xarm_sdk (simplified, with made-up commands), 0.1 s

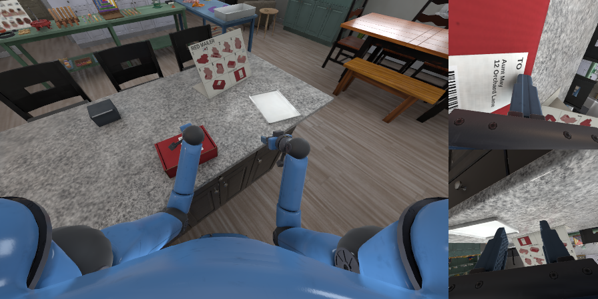R 565 -217 1117, 74 17 -65, -22 97 -1, 50. L 597 191 1106, 62 36 -70, 60 35 72, 0. Base. Head 0 55. Camera 101 0 1683, 57 0 -82, 0 -100 0
right.set_servo_cartesian([565.1, -216.5, 1116.6, -179.4, 49.4, -166.6])
right.set_gripper_position(455)
left.set_servo_cartesian([596.7, 191.2, 1106.3, 134.2, 0.3, 120.1])
left.set_gripper_position(0)
base.move(0.0, 0.0, 0.0)
head.move(0.1, 55.1)

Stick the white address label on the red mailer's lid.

right.set_servo_cartesian([566.1, -216.1, 1115.8, -179.4, 49.3, -166.6])
left.set_servo_cartesian([595.8, 191.7, 1109.8, 134.9, -0.1, 120.1])
base.move(-0.2, -0.1, 0.0)
